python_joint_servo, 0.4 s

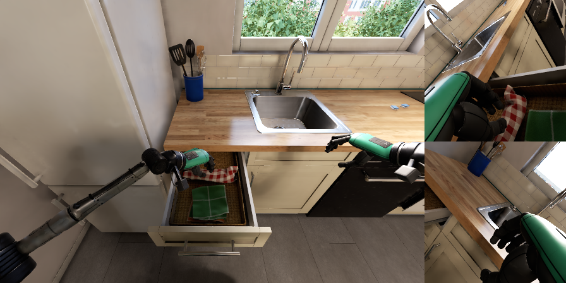R joints 39 100 -60 107 151 -16 -67, 467 -407 264, 34 16 -93, 84 39 38, 42, tips 15 18 124, 21 75 126, 4 75 125, -13 75 122, -28 78 109. L joints 32 38 -48 105 54 -42 -8, 481 21 166, 18 -24 -95, -58 76 -30, 13, tips 15 -33 124, 21 -61 125, 4 -61 126, -13 -61 121, -28 -63 109. Torso joints 343. Base. Head 0 39. Camera 103 0 648, 75 0 -66, 0 -100 0
right.servo_j([0.680, 1.748, -1.039, 1.875, 2.636, -0.272, -1.165])
right.gripper.move(0.042)
right.move_thumb(0.015, 0.018, 0.124)
right.move_index(0.021, 0.075, 0.126)
right.move_middle(0.004, 0.075, 0.125)
right.move_ring(-0.013, 0.075, 0.122)
right.move_little(-0.028, 0.078, 0.109)
left.servo_j([0.554, 0.662, -0.841, 1.839, 0.938, -0.737, -0.144])
left.gripper.move(0.013)
left.move_thumb(0.015, -0.033, 0.124)
left.move_index(0.021, -0.061, 0.125)
left.move_middle(0.004, -0.061, 0.126)
left.move_ring(-0.013, -0.061, 0.121)
left.move_little(-0.028, -0.063, 0.109)
torso.move(0.343)
base.move(0.000, 0.000, 0.000)
head.move(0.001, 0.680)

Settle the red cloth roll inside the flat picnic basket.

right.servo_j([0.681, 1.746, -1.040, 1.874, 2.638, -0.273, -1.166])
right.move_middle(0.004, 0.076, 0.125)
left.servo_j([0.641, 0.429, -0.901, 1.577, 0.865, -0.685, -0.170])
left.move_index(0.021, -0.060, 0.125)
left.move_little(-0.028, -0.064, 0.109)
head.move(0.003, 0.681)
